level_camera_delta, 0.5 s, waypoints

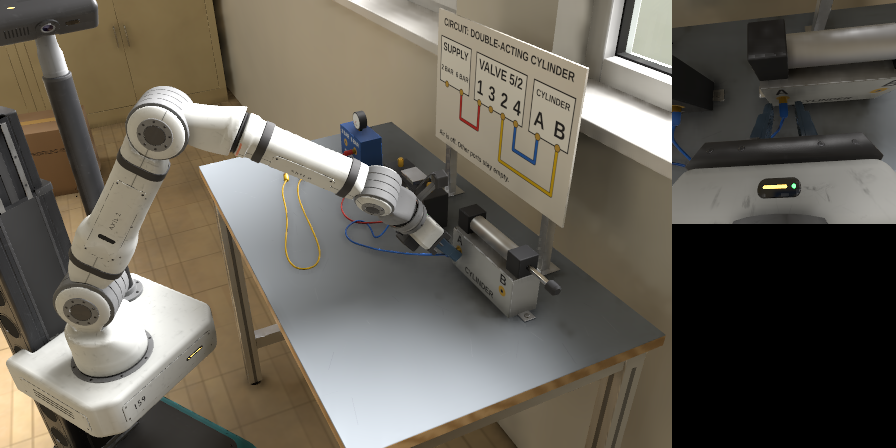R 174 708 994, 60 76 25, 39 0 -92, 30. Base. Camera 765, -3 54 84, 100 6 0

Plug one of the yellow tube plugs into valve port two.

R434453546500486500500 B500500500
